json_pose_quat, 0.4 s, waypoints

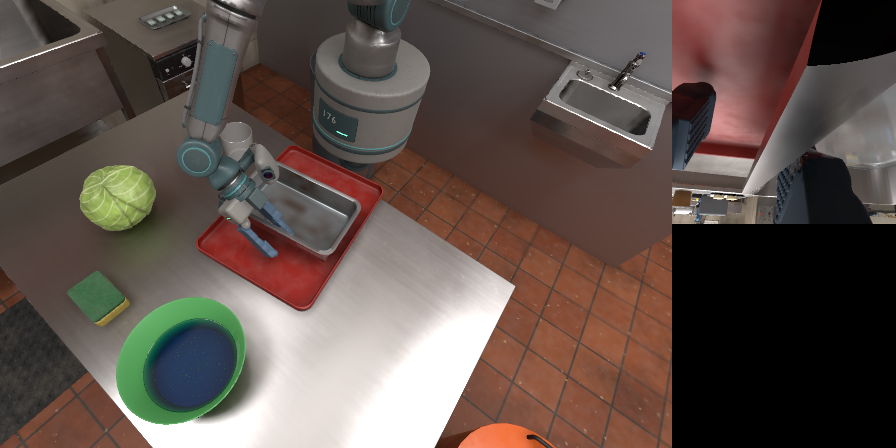R 566 166 33, -21 65 -73, -98 -16 15, 46. Camera 863 469 693, -49 -29 -82, -62 78 10
{"arm": {"position": [0.566, 0.166, 0.033], "rotation": [0.184, -0.690, 0.622, 0.322], "gripper": 0.046}}

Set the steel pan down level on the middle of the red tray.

{"arm": {"position": [0.568, 0.161, 0.090], "rotation": [0.183, -0.690, 0.622, 0.323]}}
